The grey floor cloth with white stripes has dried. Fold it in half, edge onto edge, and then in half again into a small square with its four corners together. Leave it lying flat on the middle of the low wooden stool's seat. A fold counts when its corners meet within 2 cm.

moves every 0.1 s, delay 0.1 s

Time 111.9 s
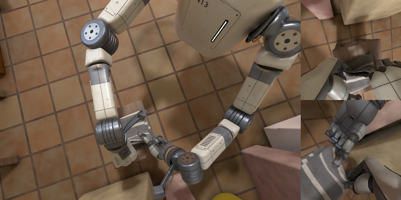C581 R472649230463593506554526420000t515542625i522553626m502547626r487547621l472549610e462600310 L490646238428540557483410541041t516493625i515417625m506456575r490460566l478461559e573633255

L500502504488502494500t500497500i500505500
L500502503489502494500t499497500i499505500
L500503502490502495500t500497500i500505500
L500503501492501497500t500496500i500505500
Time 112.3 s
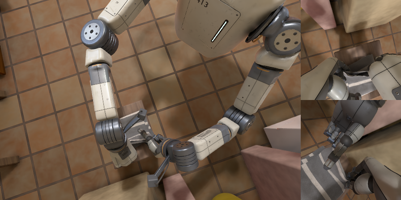C581 R472649230463593506554526420000t515542625i522553626m502547626r487547621l472549610e462600310 L491648239434555551477420556035t515489625i515422625m506456575r490460566l478461559e572633254

L500502500495501498500t500496500i500505500
L501502500t500496500i500505500
L501502499t500495500i500505500
L501503498500500500500t500495500i500505500
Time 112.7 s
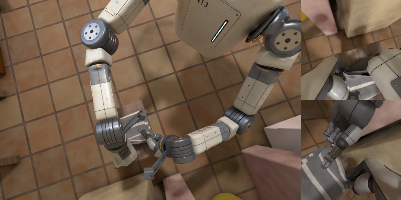C581 R472649230463593506554526420000t515542625i522553626m502547626r487547621l472549610e462600310 L491649239437561547475426563028t515485625i516427625m506457575r490460566l478461559e572632254

L501503497t500495500i500505500
L501502498t500495500i499505500
L501502498t500495500i499505500
L501503498t500495500i500505500
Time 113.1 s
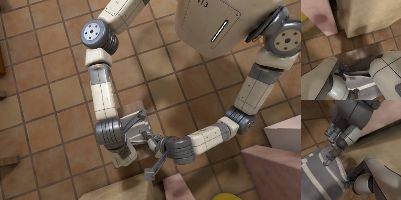C581 R472649230463593506554526420000t515542625i522553626m502547626r487547621l472549610e462600310 L491650238437561548475426563020t515479625i516432626m506457575r490460566l478461559e573633254

L501503498t499495500i500506500
L501502498t500495500i501506500
L501502498t500494500i501506500
L501503498t500494500i501506500
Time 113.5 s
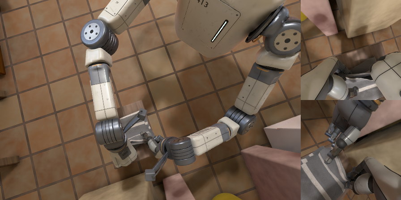C581 R472649230463593506554526420000t515542625i522553626m502547626r487547621l472549610e462600310 L492652237437561547475426563011t515474625i515438626m506456575r490460566l478461559e573633254

L501503498t500495500i500506500
L501502498t500494500i500506500
L501502498t500494499i501506499
Lt500494500i501507499
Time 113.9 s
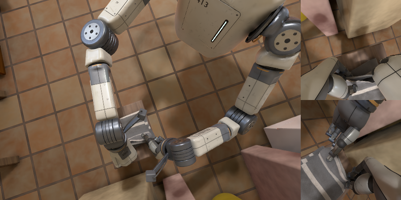C581 R472649230463593506554526420000t515542625i522553626m502547626r487547621l472549610e462600310 L492653237437561547475426563001t515467625i516445626m506456575r490460566l478461559e574633254

L500501499t500495500i501506499
Lt500495500
Lt500493499
L500500500t500493499i500501500
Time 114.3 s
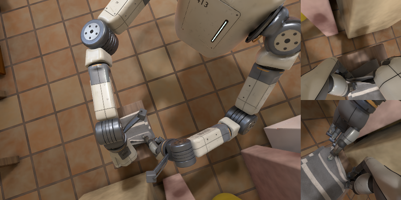C581 R472649230463593506554526420000t515542625i522553626m502547626r487547621l472549610e462600310 L492653236437561547475426563000t515463625i517448626m506456575r490460566l478461559e574633254

Lt501486495i502513495m500500498r500500499l501500499
Lt503475489i505525489m500500497r500500497l501500497
Lt504466483i507533482
Lm500500497r500500497
Lm500500497r500500497l501499498
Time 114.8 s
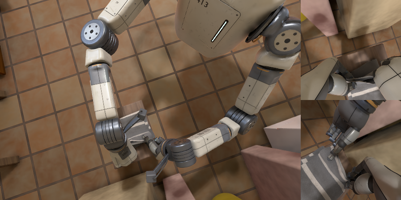C581 R472649230463593506554526420000t515542625i522553626m502547626r487547621l472549610e462600310 L492653236437561547475426563000t515462625i517448626m506456572r490460563l479461557e574633254

Lm500500497l501499498
R500497503499500499500 L499497502m500500497r500500497l500499498
R498493506498500497500 L498492506499500499500m500500497r500500497l500500498
R496488510497500496500 L497486511499499499500m500500497l500500498
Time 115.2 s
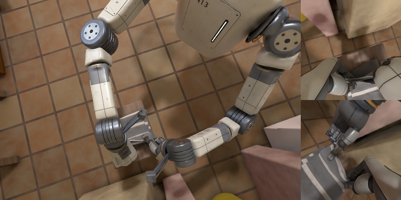C581 R472648231464593505554525420000t515542625i522553626m502547626r487547621l472549610e462600311 L492653236437561547475426563000t515462625i517448626m506456569r490460561l479460555e574633254

R496484513497499495500 L495482515499499499500m500500497r500499497l500499498e495493494
R495483516497499496500 L494480518499499499500m500500497l500499498e496487489
R494483517497500497500 L494480520499499498500m500500497e496483488
R494484518 L493481521499499498500m500499498r499499499l500499499e495482488
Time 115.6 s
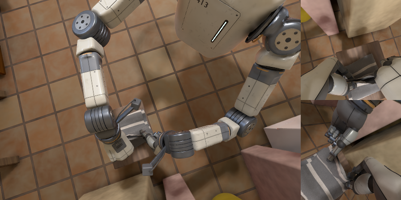C581 R470641237470595499556517419000t515542625i522553626m502547626r487547621l472549610e453599320 L490645243437564545472428564000t515462625i517448626m506456565r491459557l479459552e571628251

R494484519500500499500 L492482522499500498500e493481488
R494485519500500499500 L492484522499500499500m500499499r499499499e491482490
R494487518 L492485522499499499500r500498499e490484492
R495490516 L493489520e489487495
